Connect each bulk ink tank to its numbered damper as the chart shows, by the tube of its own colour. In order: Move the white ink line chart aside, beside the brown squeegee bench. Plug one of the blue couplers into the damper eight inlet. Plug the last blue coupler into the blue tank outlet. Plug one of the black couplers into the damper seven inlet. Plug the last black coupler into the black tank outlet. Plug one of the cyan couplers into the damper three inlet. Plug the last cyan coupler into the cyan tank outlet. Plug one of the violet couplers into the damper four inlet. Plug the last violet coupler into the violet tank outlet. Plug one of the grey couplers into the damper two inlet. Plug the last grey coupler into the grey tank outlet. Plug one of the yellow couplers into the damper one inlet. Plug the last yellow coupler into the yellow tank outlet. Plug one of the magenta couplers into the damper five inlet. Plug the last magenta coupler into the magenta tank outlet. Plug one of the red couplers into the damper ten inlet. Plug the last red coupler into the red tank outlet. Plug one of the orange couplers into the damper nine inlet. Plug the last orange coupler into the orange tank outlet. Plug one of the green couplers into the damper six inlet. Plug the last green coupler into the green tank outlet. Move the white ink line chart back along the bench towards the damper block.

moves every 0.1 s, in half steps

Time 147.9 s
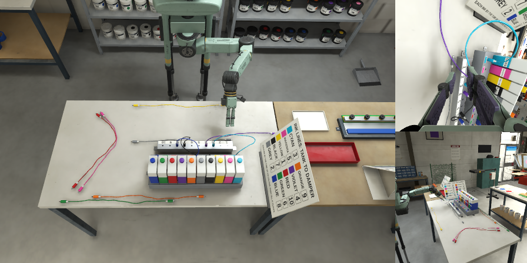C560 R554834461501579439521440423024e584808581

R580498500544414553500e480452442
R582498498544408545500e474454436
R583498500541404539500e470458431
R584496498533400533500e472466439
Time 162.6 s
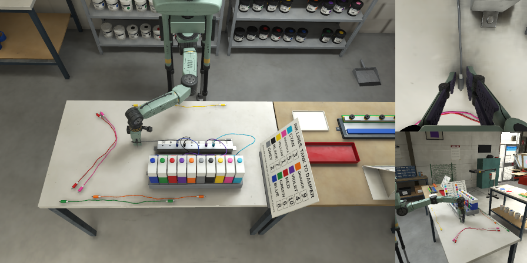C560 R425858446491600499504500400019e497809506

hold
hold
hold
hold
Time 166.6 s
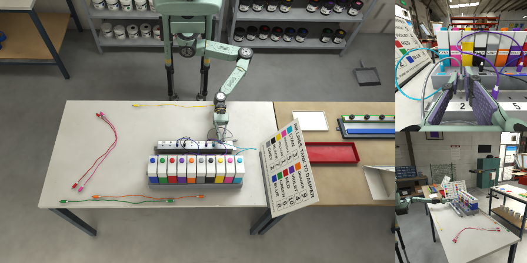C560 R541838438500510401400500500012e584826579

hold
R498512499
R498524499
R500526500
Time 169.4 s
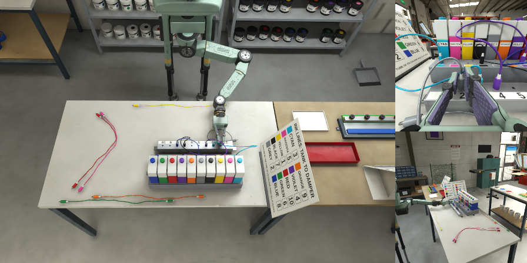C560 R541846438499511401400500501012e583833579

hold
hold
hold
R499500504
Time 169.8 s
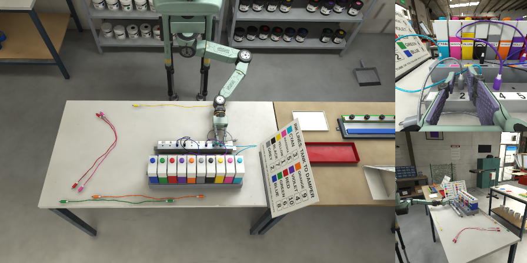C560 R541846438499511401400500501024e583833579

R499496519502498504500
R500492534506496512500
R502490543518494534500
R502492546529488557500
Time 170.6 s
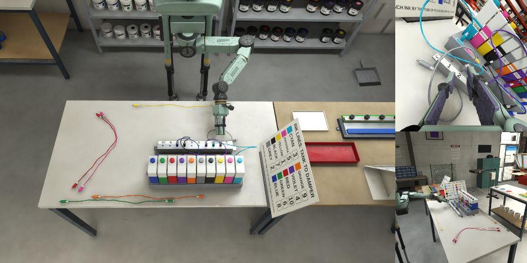C560 R542843452503551414436435459024e584809584

R503490524548440582500
R503490524547432576500
R505488521546426567500
R506486519547418562500e475456441
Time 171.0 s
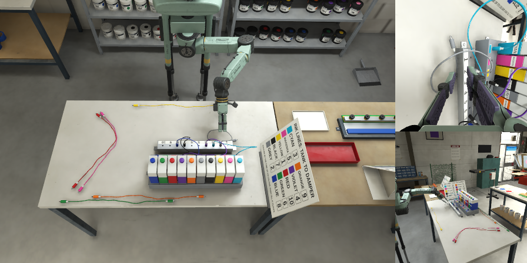C560 R543840457505580440507440421024e581801576

R510486517545414554500e469450437
R512484514547408545500e462450432
R515484506544404535500e456458423
R516484499542402524500e456488413
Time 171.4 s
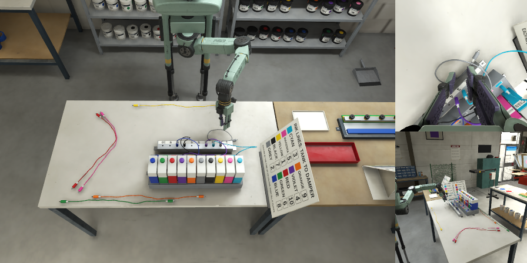C560 R546836460507596474574477437024e574791562

R517486493539398518500e449492408
R518492488534396511500e446486421
R519492484519394504500e452484440
R517494483507394500500e464488458
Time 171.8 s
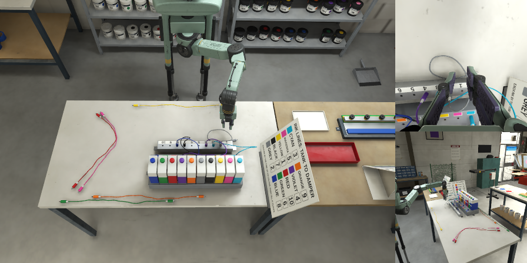C560 R550834457508600501599492507024e563789545

R517494480498392499500e474490474
R518496478492394497500e481492482
R516498477491392496500e483492483
R516498477491392496500e483494483
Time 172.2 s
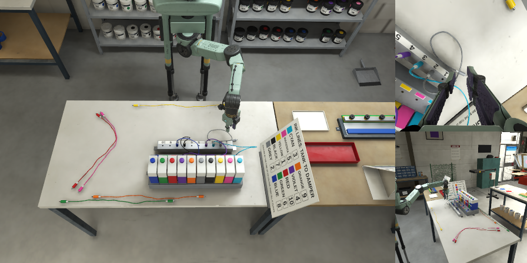C560 R553833452508600503565493576024e558787540

R516498477491392496500e481496482
R516502477491396496500e481498482
R514512480491404496500e486502485
R510518482491418499500e492506490
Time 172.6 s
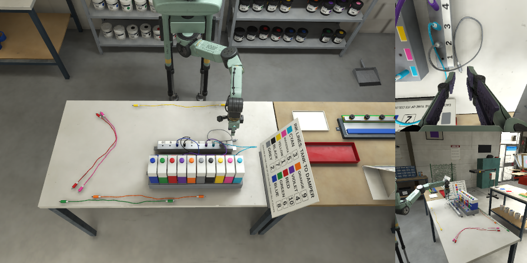C560 R556835448509600503495498600024e554786536

R508522489494444498500
R505522493497468498500
R501512498498488499500
R500502500
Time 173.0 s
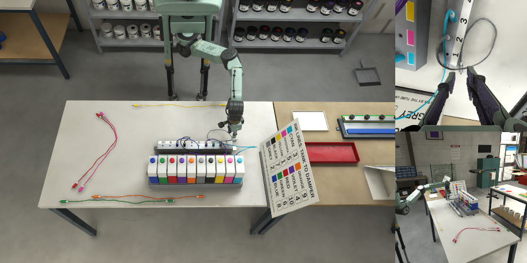C560 R557838446509600502474500597024e554788535

hold
hold
R503502500
R519508504
R539514510
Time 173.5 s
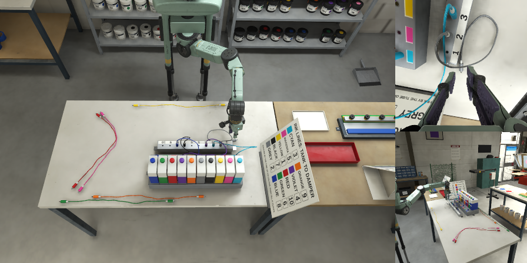C560 R560839447509600502475500597024e554789535

R551526514
R551536514
R530548509e519518511
R508554503e513516506
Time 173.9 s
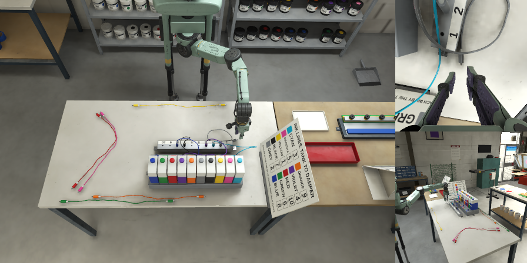C560 R568848449509600502475500597024e559792538

R487544498500500500500
R476530493
R470518491
R471516492
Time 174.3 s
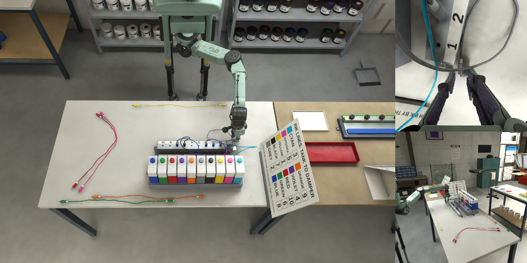C560 R563854448509600502474500597024e559795537

R477518494
R488518496
R496516499
R497512500
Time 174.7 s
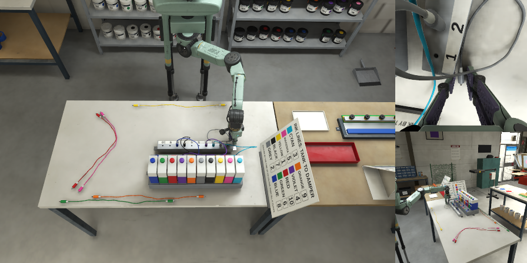C560 R560858447509600502475500597024e559797536

R500506500
R500502500
hold
hold
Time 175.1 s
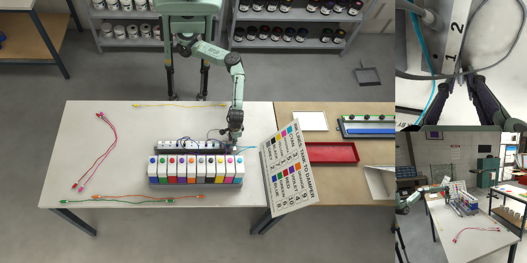C560 R560858447508600502475500597024e559797536

R500502500500500500485
hold
hold
hold
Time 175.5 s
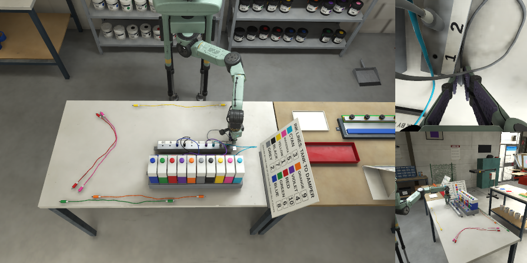C560 R560858447508600502475500597013e559797536

hold
hold
R500500500500500500496
R500500500500500500504
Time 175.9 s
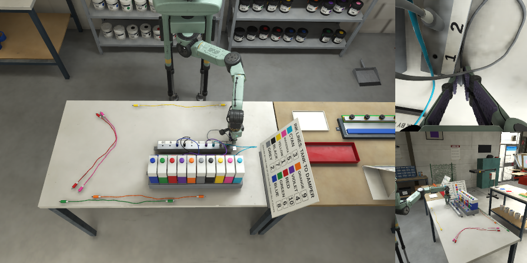C560 R560858447508600502475500597013e559797536

hold
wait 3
R507498507
R515498518
R518498523
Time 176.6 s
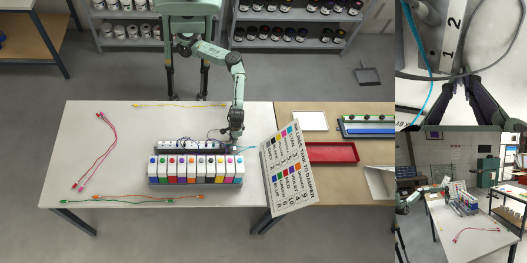C560 R562858449509600502475500597013e561797538

R518500520e513490519
R511502512
hold
hold
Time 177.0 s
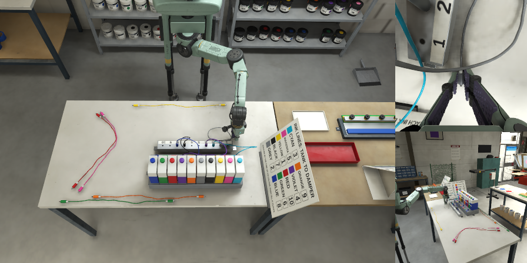C560 R564858452508600502475500597013e563795541

hold
R500500500500500500511
hold
hold
hold
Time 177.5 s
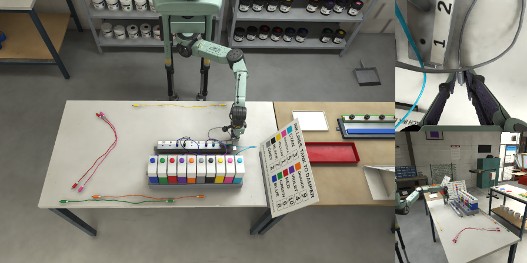C560 R564858452508600502474500597024e563795541

hold
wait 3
R486498495
R474496492
R479500492
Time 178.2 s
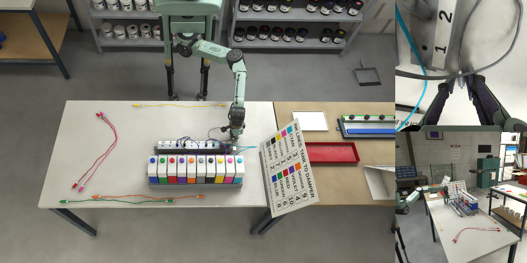C560 R561858451508600502475500597024e562795540

R492504497
R500504500
hold
hold
R500502500500500500476
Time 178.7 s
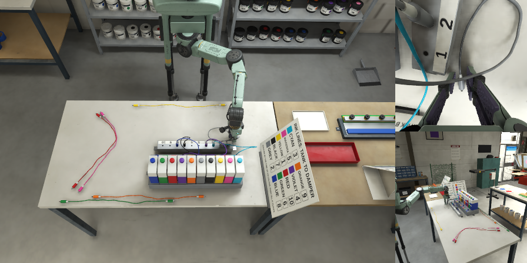C560 R561858451508600502474500597024e562796540

hold
hold
hold
hold
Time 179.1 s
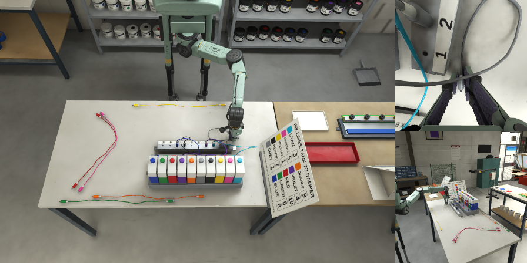C560 R561858451508600502474500597013e562796540

hold
hold
hold
hold
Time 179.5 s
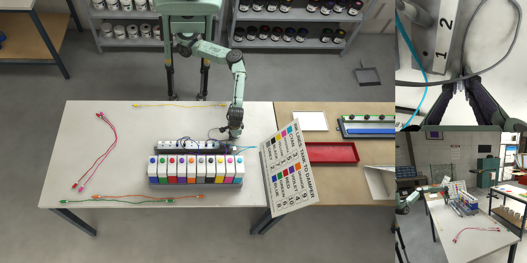C560 R561858451508600502474500597012e562796540

hold
hold
hold
R498484496498506499500
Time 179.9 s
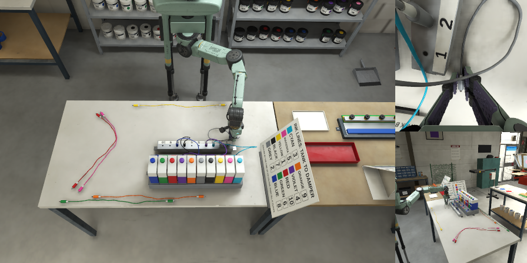C560 R561858451508600502475500597012e562796540

R495468494497518500500
R489450492493542500500
R482442490487566498500e509472526
R477440491482588495500e517472539
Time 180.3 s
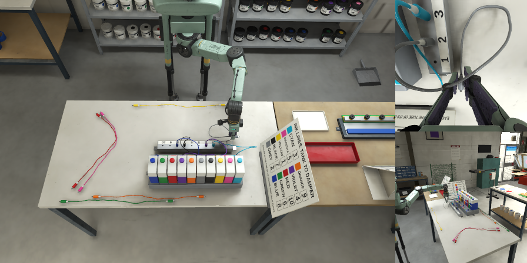C560 R557847449509599491513508599012e563792542

R473444493480600491500e526488543
R469452493481604485500e531514536
R463456494480606479500e531518536
R459462496478604472500e525508537
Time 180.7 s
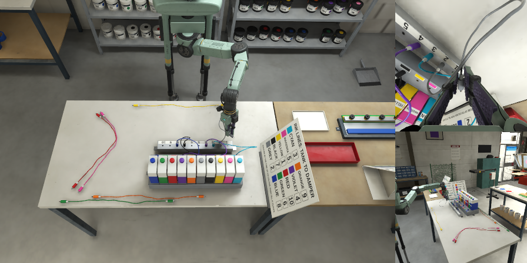C560 R550836447507595470580513559012e569792551

R458464497477600467500e521502537
R455466498478598462500e519502535
R452468498478598455500e517502531
R451470500478592451500e513500526
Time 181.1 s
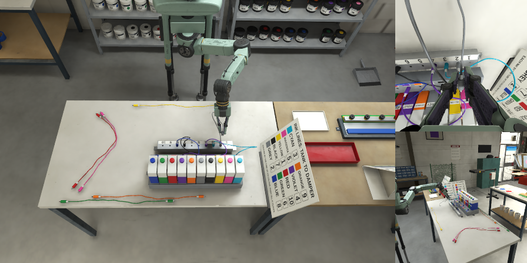C560 R540829447506586450599487489012e573792559

R450470499478590448500e512500525
R451470497475588441500e508498523
R450472494474586436500e506496519
R450474487475580431500e500490510
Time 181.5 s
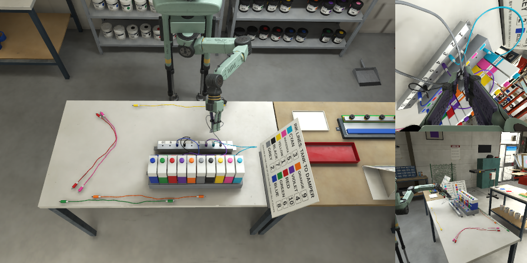C560 R529823446504573432558443442012e574791563

R451476480476576427500e496488502
R455484471475570424500e499514487
R459490464475566421500e499520480
R463496455472564414500e494502481
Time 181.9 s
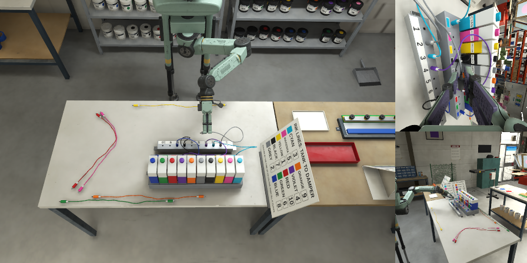C560 R520819439502557418483419444012e574792561

R470502452471558412500e492502480
R474506450472554407500e492514473
R479512449472548407500
R483514447473542406500
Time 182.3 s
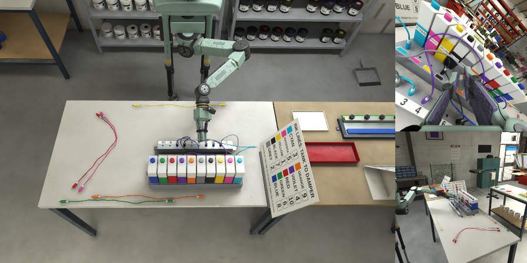C560 R514821428501537407417448479012e571793556

R485520445472536404500
R487532445476524422500
R489542446482516441500
R494542457490508466500
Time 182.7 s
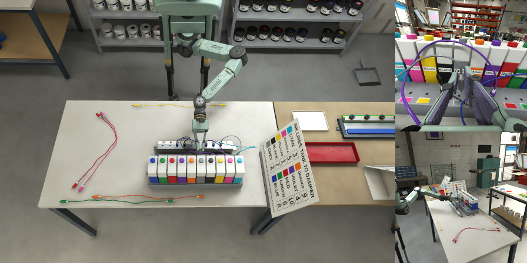C560 R511828416500522402400496500012e567795546

R499534470496504485500
R503520482
hold
hold
hold
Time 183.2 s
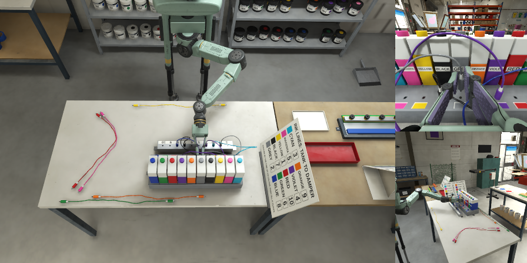C560 R511832413499521402400500501012e566799543

R502512501
R503524500
R501526498
R500522500
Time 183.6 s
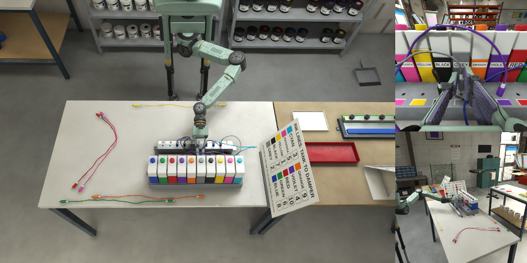C560 R511835413499521402400500501012e566802542

R500516500
R500516500
R500516507
R501520513
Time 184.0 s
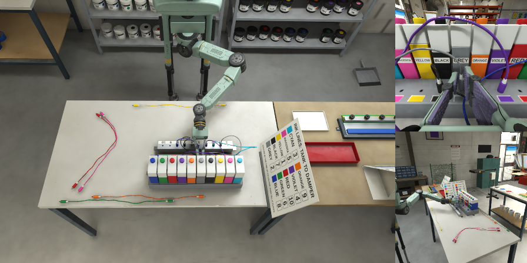C560 R511838414500520402400500500012e567805542

R501526513504500501500
R501532508510500500500
R502544501514500500500
R502554497517500500500
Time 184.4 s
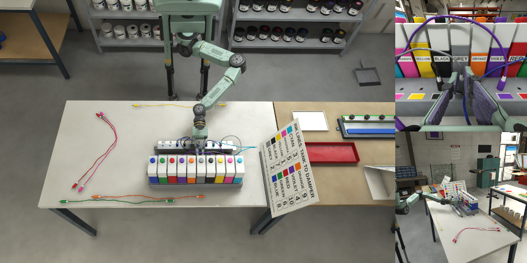C560 R511839414499519402400500501012e567806542

R502554497516500501500
R501546498
R502530501509498501500
R502512501504498501500
